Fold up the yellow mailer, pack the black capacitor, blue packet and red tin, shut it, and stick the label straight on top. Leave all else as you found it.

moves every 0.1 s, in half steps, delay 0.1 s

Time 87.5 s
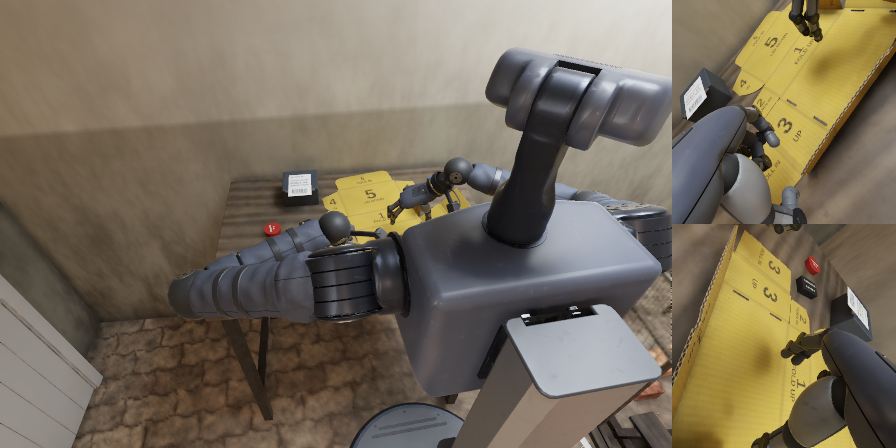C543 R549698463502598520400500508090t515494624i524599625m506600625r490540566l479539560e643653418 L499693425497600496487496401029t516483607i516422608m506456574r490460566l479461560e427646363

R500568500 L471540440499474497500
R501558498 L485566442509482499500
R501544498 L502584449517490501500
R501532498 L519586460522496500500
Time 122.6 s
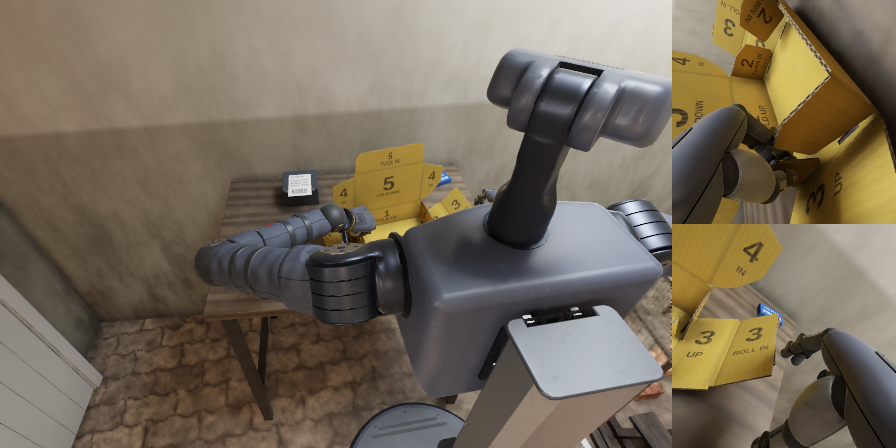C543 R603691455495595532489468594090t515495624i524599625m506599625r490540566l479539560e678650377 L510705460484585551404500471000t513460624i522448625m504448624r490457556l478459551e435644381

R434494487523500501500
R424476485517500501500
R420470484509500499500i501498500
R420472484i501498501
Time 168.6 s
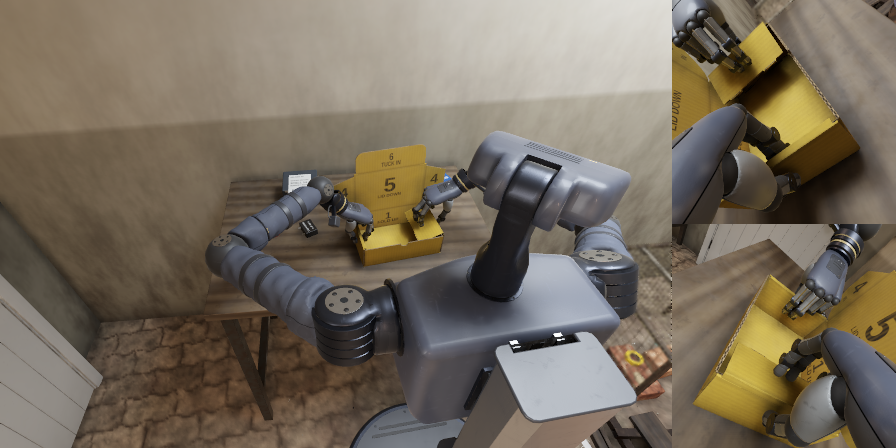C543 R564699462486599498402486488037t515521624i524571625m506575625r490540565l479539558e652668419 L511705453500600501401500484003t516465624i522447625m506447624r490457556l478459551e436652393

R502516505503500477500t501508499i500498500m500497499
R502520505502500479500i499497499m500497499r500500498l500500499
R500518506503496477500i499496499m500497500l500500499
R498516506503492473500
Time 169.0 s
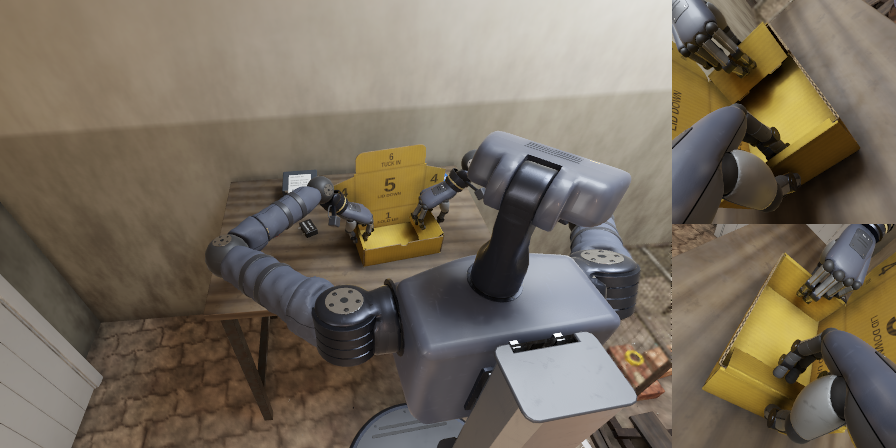C543 R565701462501600499401501488028t516527624i523569625m506572624r491540564l479539558e650665422 L511705453500600501401500484003t516465624i522447625m506447624r490457556l478459551e436652393

R495512507504492471500t500503499i500498500
R495510507504492471500t500504499m500498500e468474525
R498508506504494480500t499505499i500498500l500500499
Rt499506499i500498500m500498499r499501499
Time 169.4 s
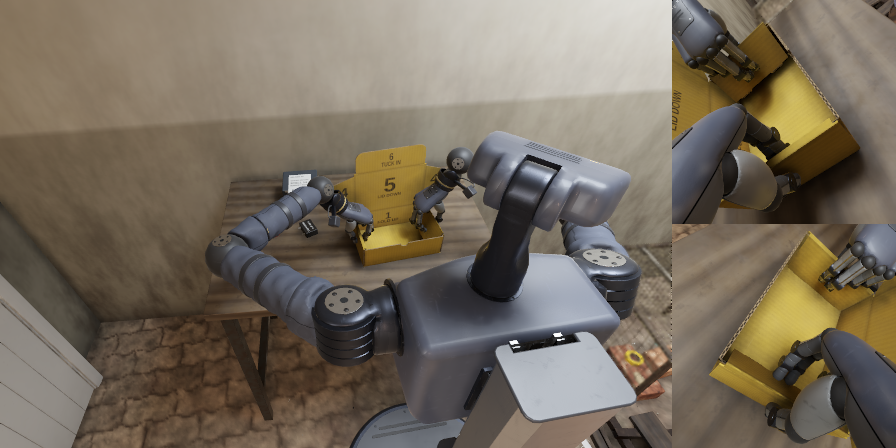C543 R565703463521598503404521482025t516528623i523567624m506570625r491540563l479540557e643661427 L511705453500600501401500484003t516465624i522447625m506447624r490457556l478459551e436652393

Rt499507499i500497500m500497499
Rt499508498i500495499m500497499
R498504504t500509498i499494499m500496499r500500499
Rt500511497m500496499l501500499
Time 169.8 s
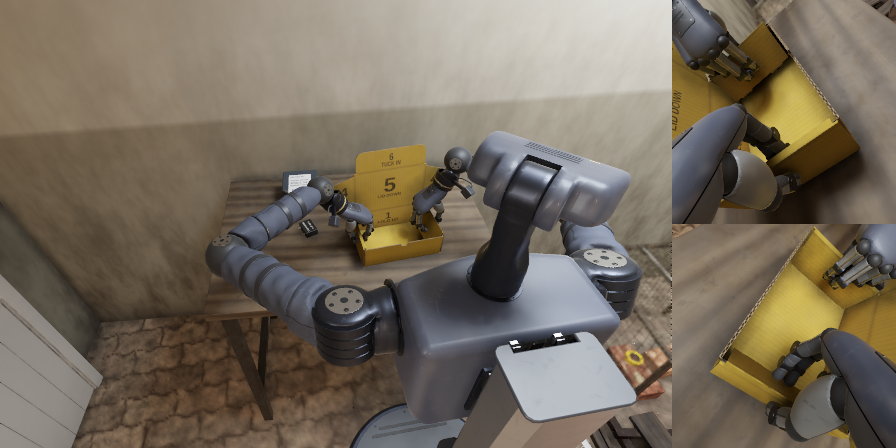C543 R565703463522597504404523482022t516530623i524566625m506568624r490541562l478540556e642660427 L511705453500600501401500484003t516465624i522447625m506447624r490457556l478459551e436652393

R505502504496500509500t500512497i499494499m500496499
R508500506495500522500t500514496i500493498m500495499r500500499
R510500507495500528500t500514496i499492498m500495499
R507502505494500530500t500514496i499490497m499493498
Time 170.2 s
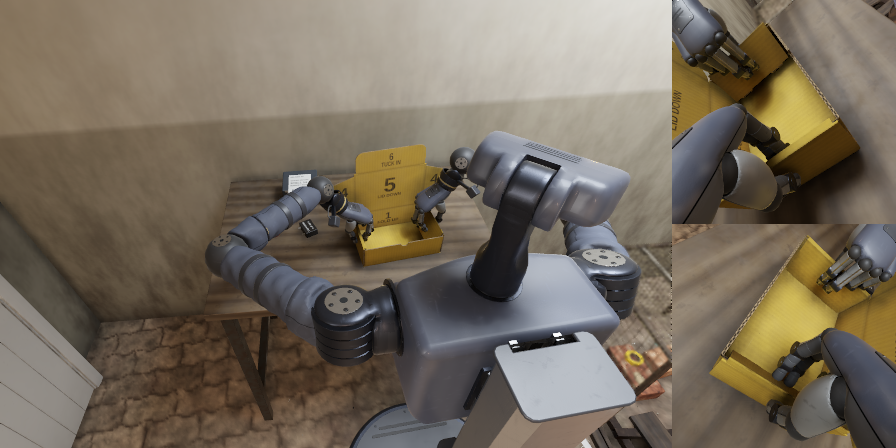C543 R566702463510600501402510482018t516533623i524565625m506567624r490541561l479540556e647663424 L511705453500600501401500484003t516465624i522447625m506447624r490457556l478459551e436652393

R505504504494500530500t500514496i499489497m499492498r500501499l500501499
R504504506494500530500t500515496i499489497
R502504505496500520500t501516495i499489497m500493498
Rt501518494i498488497m500492497r500500499
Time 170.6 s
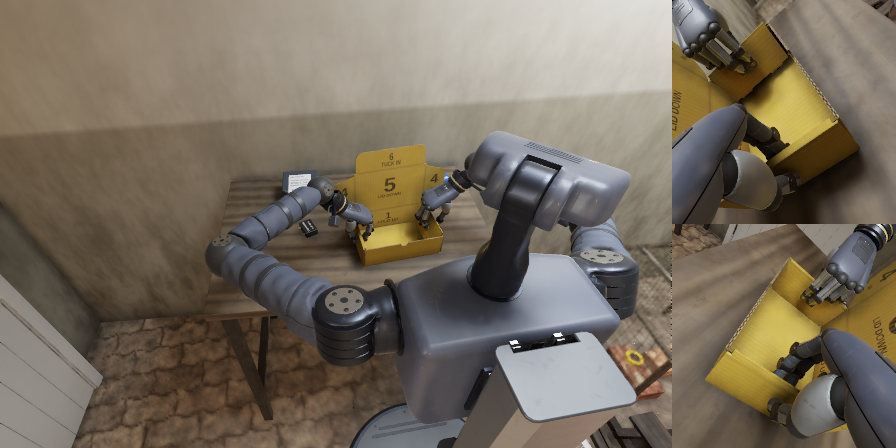C543 R566702463491600498402491482015t515534623i524564625m506564624r490542561l479541555e650667421 L511705453500600501401500484003t516465624i522447625m506447624r490457556l478459551e436652393

Rt501518493i498487496m500491496
Rt501520493i498486496m500490496r500500499l500500499
hold
Rt501522492i498486495
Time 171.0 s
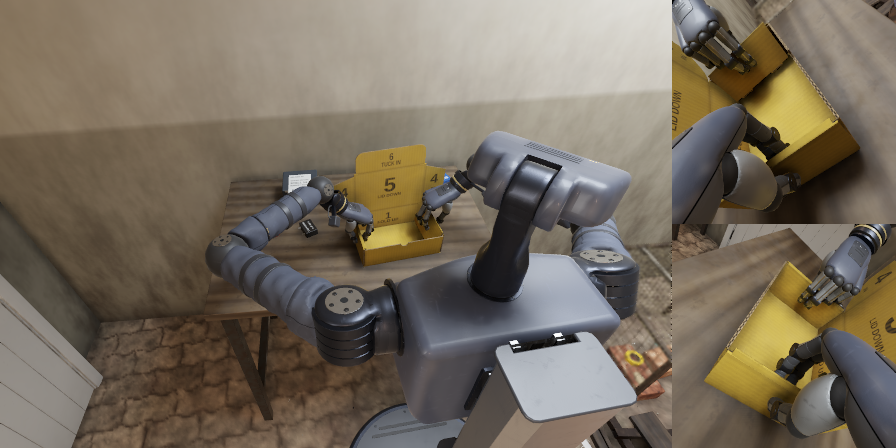C543 R566702463490599498402490482014t515534623i524563625m506563624r490541560l478541554e651667420 L511705453500600501401500484003t516465624i522447625m506447624r490457556l478459551e436652393

hold
R498506504497500501500t501524490i497485494m499490495r500500499
R498506504497500507500
R500506504496500514500t502525489i498484494m499489495r500501499l500500499
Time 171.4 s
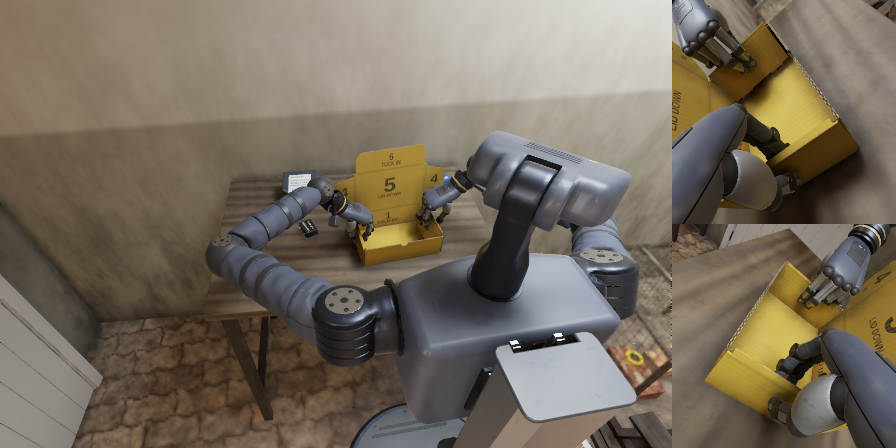C543 R566702463488599497402488482013t515535623i523563625m506563624r490541559l478541554e651668419 L511705453500600501401500484003t516465624i522447625m506447624r490457556l478459551e436652393

R500506504497500518500
R500506504496500520500t503526488i498483493m500487494r500501499
R498506504496498520500
R498506504497500518500t503527488i497481492m500486493l501501499
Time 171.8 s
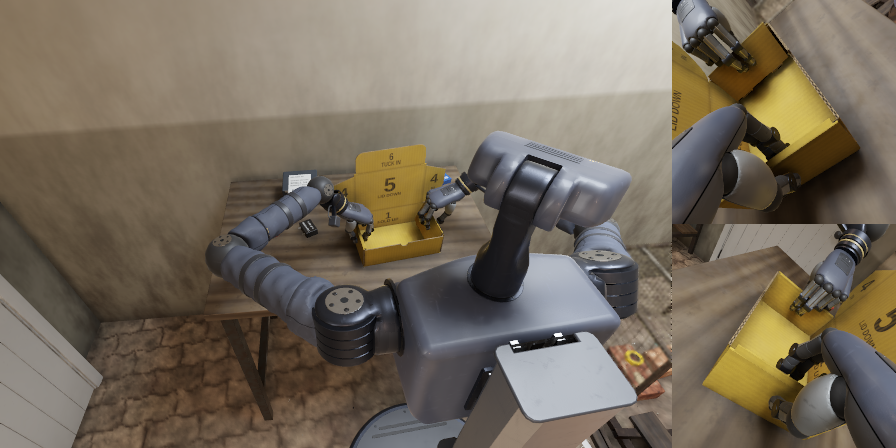C543 R567702463475597495405474482012t515536622i524563625m506563624r490543558l478541553e653671416 L511705453500600501401500484003t516465624i522447625m506448624r490457556l478459551e436652393

R497504503497500512500
Rt503528487i497480491m499485492r500500499
hold
Rt503530486i496480491m498484492
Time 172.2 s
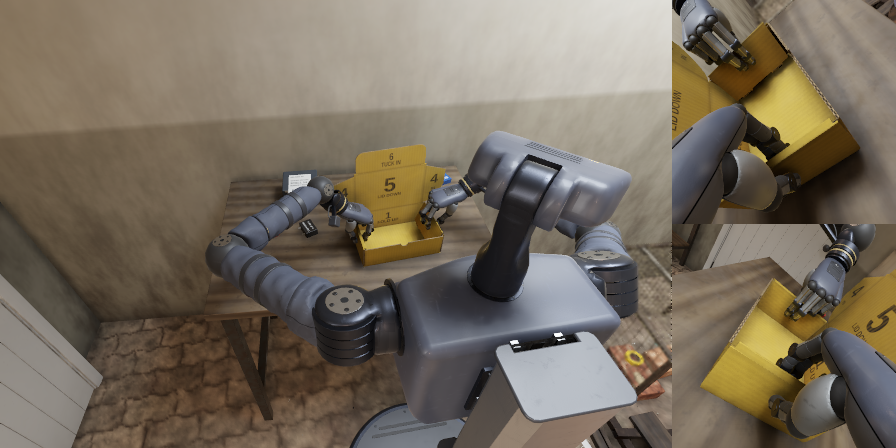C543 R567702463470595494406470483011t516536622i525562625m507563624r490543557l479542552e654673415 L511705453500600501401500484003t516465624i522447625m506447624r490457556l478459551e436652393

hold
Rt503532484i495479490m499483491r499500499
Rt503526488i496483493m500486493
R488506502500498489500t501511497i499493498m500495498r500500499
R484506502504498476500t500499500i501501500m499501500r501500500
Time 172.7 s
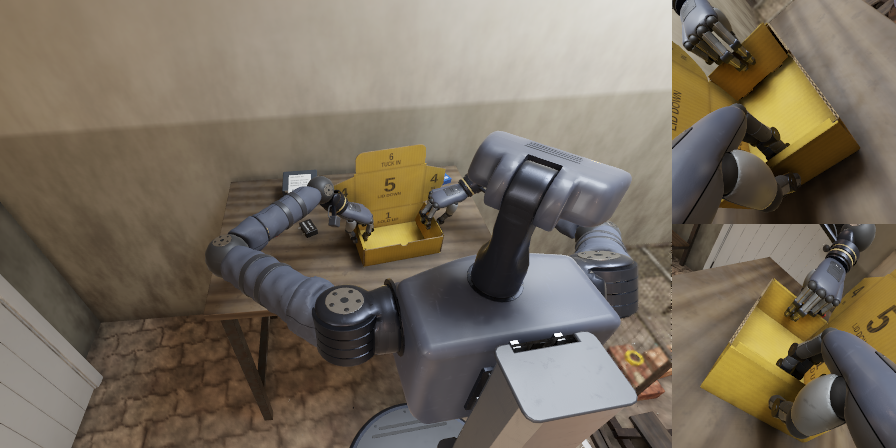C543 R567702463470595494406470483011t515536622i525562625m506562624r490542557l479542552e654673415 L511705453500600501401500484003t516465624i522447625m506447624r490457556l478459551e436652393

R482508501506498466500t500498500i501502500m499502500
R482510501507500464500t500502499i500501500m500501500e475466533
R485510500505500463500t500502499i500501500m500501500
R487510501507500464500t500498499i500505500m500505500r500500501
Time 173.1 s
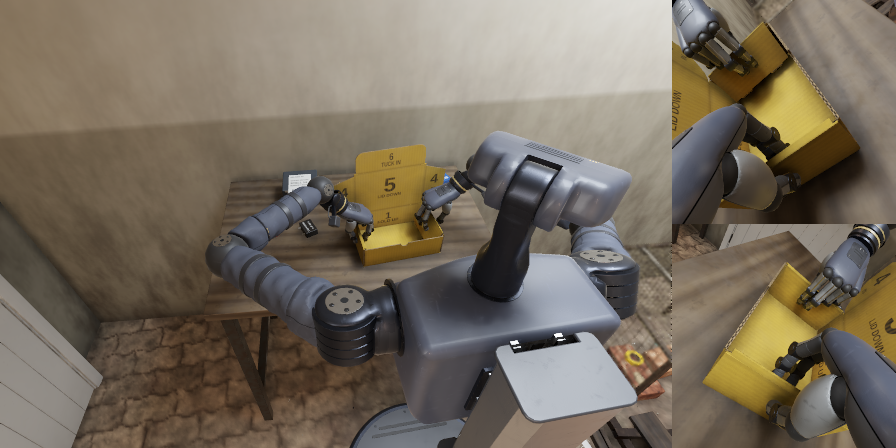C543 R565703463495600498402494482019t516530623i526564625m506564624r491542557l479542552e649665422 L511705453500600501401500484003t516465624i522447625m506447624r490457556l478459551e436652393

R487512501507498464500t499496500i499507500m500508501r500499504l500498503
R488510502507500464500t499495501i499507500m501509501r499499503l501497503
R493510501507500464500t499496501i498504500m501506501l500499505
R495508502506500466500t499497501i498502500m501501501r500498504l500500504
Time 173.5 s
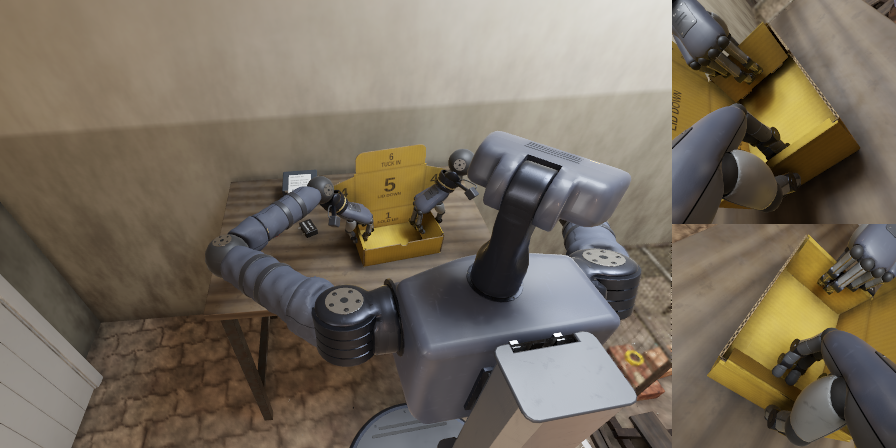C543 R564704463517598503403518482031t515525624i525571625m506572625r491542560l479540554e643662427 L511705453500600501401500484003t516465624i522447625m506447624r490457556l478459551e436652393

R497506503503500477500t500501500m500500501r500499506l500500504
Rt501508499i500497500m500497499r500499504l500500502
R502504505501500498500r500501500l500500499
Rt501507499i500496500m500497499r500501498
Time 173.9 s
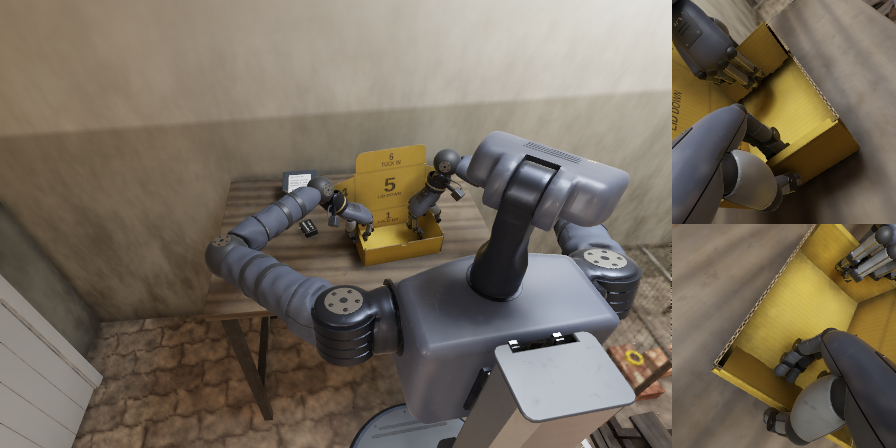C543 R564705463533594505408534482032t515525624i523572625m507573625r490540565l478539559e638659430 L511705453500600501401500484003t516465624i522447625m506447624r490457556l478459551e436652393

Rt500507498i500496499m500496499r500500497l501500497
Rt500508498i499495499r500500497l501501498
R504502506498500510500t500509498i499495499m500495499
R507502509496500520500t500510498i499495499
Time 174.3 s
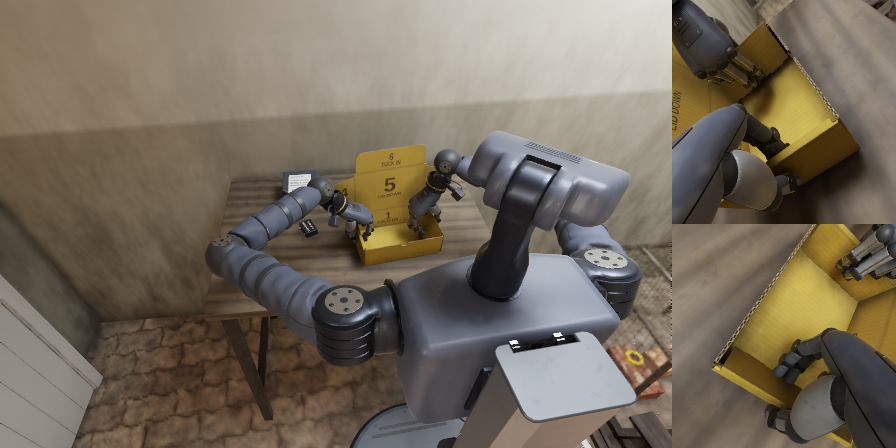C543 R564705463533594506407533482029t515527624i523570625m507571624r490541562l479540556e639659429 L511705453500600501401500484003t516465624i522447625m506447624r490457556l478459551e436652393

R507502509496500516500t500511498i500495499m499495499
Rt500510498i500494499m499494499
R500504506499500502500t500510497i499492498m499493498
R500504504499500502500t499511497i499491498m500493498
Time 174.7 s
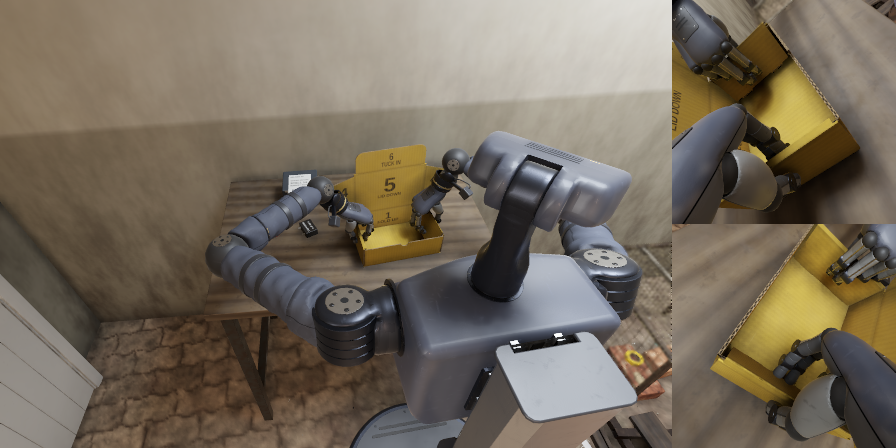C543 R565704463524597504405524482024t516531623i524569625m506570625r490541561l479540555e641661428 L511705453500600501401500484003t516465624i522447625m506447624r490457556l478459551e436652393

R504504506497500512500t499513496m500493498
R508502506494500524500t499514496m500493498r500501499l500500499
R510502507493500532500t499516495i499492498m500493498
R510502507493500532500i499491498m500492498
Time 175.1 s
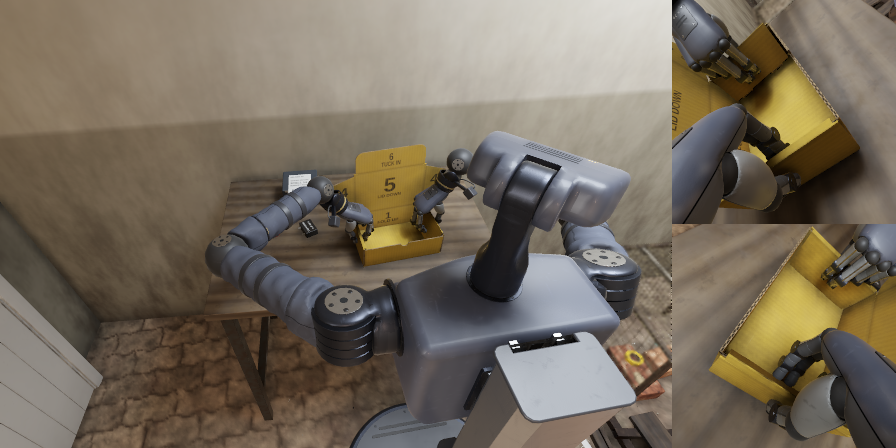C543 R566704464512599501403512481019t516533623i523567625m506568624r490541561l479540555e646664424 L511705453500600501401500484003t516465624i522447625m506447624r490457556l478459551e436652393

R508502506494502530500t500515495i499489497
R506504507495502528500t500516495i499489497m500491497e525516478
R506504507496500520500t500518494i499489497
Rt500520493i499489497m499492497r500500499l500500499
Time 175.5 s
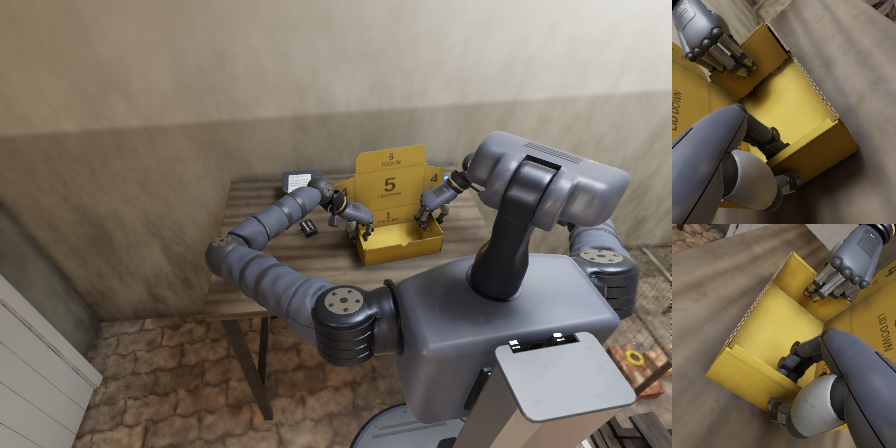C543 R566704464491600498402491481016t516534623i523565624m507565624r490542560l479540554e651667420 L511705453500600501401500484003t516465624i522447625m506447624r490457556l478459551e436652393

Rt500521492i499487496m499491497
Rt500522492i498486496m499490497
Rt500523491m500489496
Rt500524490i498485495
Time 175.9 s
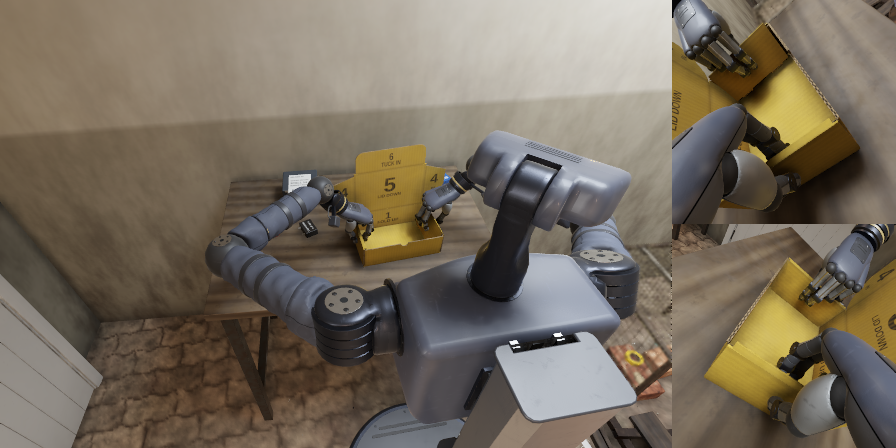C543 R566704464490599498402489481014t516535623i523564625m506564624r490542559l478540554e651667420 L511705453500600501401500484003t516465624i522447625m506447624r490457556l478459551e436652393

Rt500524489m499488495r500500499
Rt501525489i498484494m499488495l500501499
R498506504499500493500t501526488
R497506503502500486500
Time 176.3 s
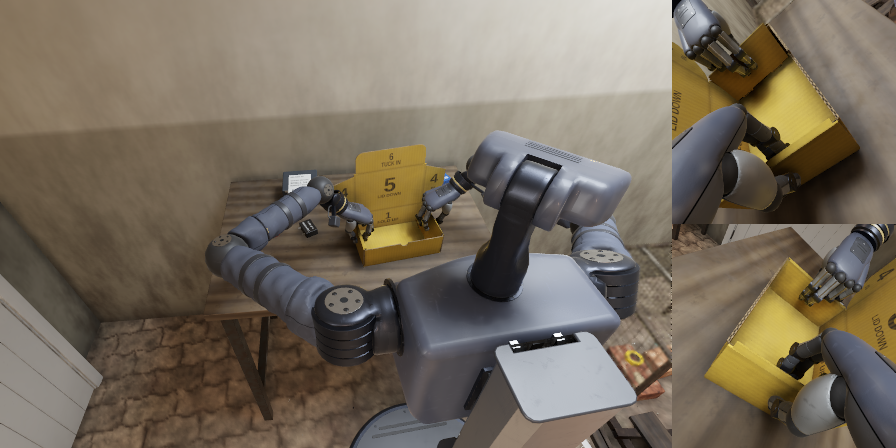C543 R566704464490599498402489481013t516536623i524564625m506564624r490543559l478541553e651667420 L511705453500600501401500484003t516465624i522447625m506447624r490457556l478459551e436652393

R496506505501500481500t501527487i497483493m499487494
R494506504501500481500
R494506504503500482500t501529486i498482493m499486494r499500499
R496506505503500482500
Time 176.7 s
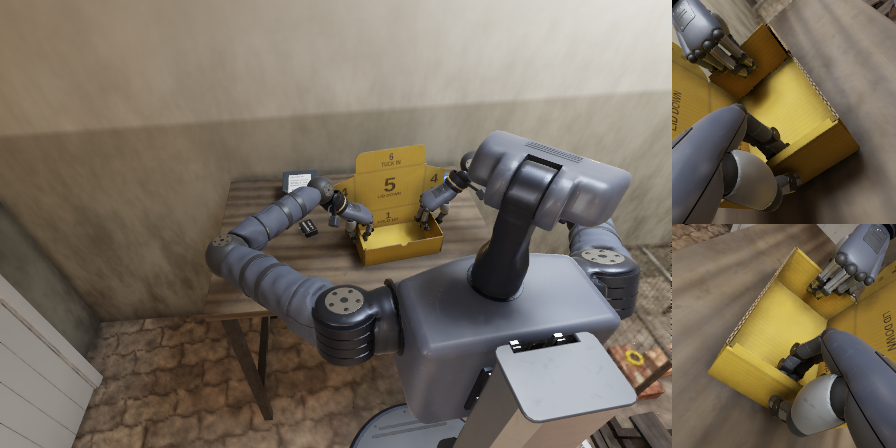C543 R566704464503600500402503481011t515537623i522562624m506563624r490542558l478541553e648664423 L511705453500600501401500484003t516465624i522447625m506447624r490457556l478459551e436652393

R496506505503500484500t502531484l500500499
R496506505503500484500
Rt503533483i497483493m500487494
hold
